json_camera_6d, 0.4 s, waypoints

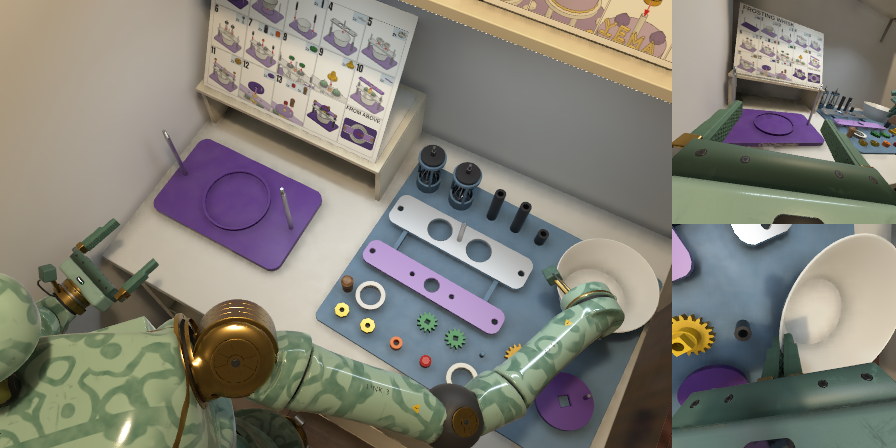R 450 177 1152, 27 20 94, 63 -78 -1, 3. L -384 40 1164, 69 -67 25, 72 62 -33, 110. Base. Camera 2025, -4 -44 -90
{"right": {"position": [0.450, 0.177, 1.152], "rotation": [-0.730, -0.595, 0.336, 0.629, -0.778, -0.011], "gripper": 0.003}, "left": {"position": [-0.384, 0.040, 1.164], "rotation": [-0.065, -0.406, -0.912, 0.716, 0.617, -0.326], "gripper": 0.110}, "base": [0.000, 0.000, 0.000]}

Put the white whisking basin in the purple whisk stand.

{"right": {"position": [0.430, 0.157, 1.126], "rotation": [-0.729, -0.597, 0.335, 0.630, -0.776, -0.012], "gripper": 0.000}, "left": {"position": [-0.384, 0.040, 1.164], "rotation": [-0.065, -0.406, -0.911, 0.716, 0.617, -0.326], "gripper": 0.110}, "base": [0.000, 0.000, 0.000]}
